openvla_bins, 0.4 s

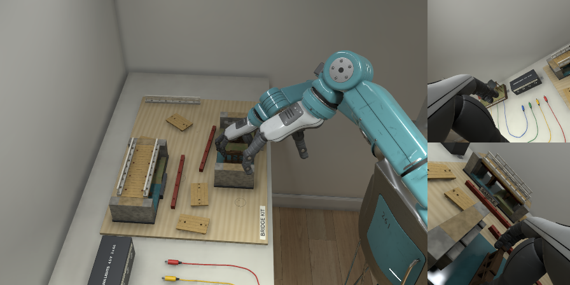R 71 32 1403, 0 71 70, -100 -2 2, 67, tips 15 5 124, 21 82 126, 3 92 125. L 122 33 864, 0 73 69, 97 -18 19, 96, tips 15 12 123, 21 -106 124, 4 -106 125. Base. Camera 1909, 0 -73 -69

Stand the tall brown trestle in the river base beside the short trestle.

128 128 128 128 128 128 201 128 123 128 128 133 128 128 133 128 128 128 128 128 128 128 255 128 128 128 128 128 128 128 128 128 128 128 128
